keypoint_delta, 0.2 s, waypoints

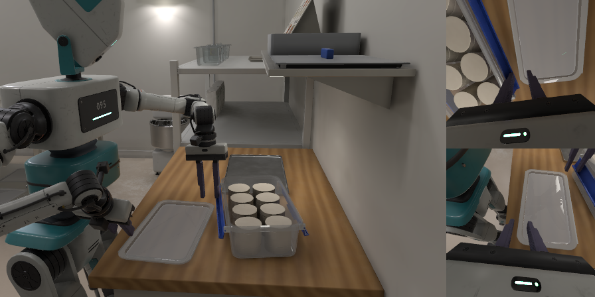R -274 488 877, 6 74 67, 98 7 -17, 36. L -48 491 1111, 5 99 -9, -98 7 18, 36. Base. Camera 559, 0 29 96, 100 1 0

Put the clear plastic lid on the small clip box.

R500530500501500502501500501 L482500508498499495508499503 B499500500
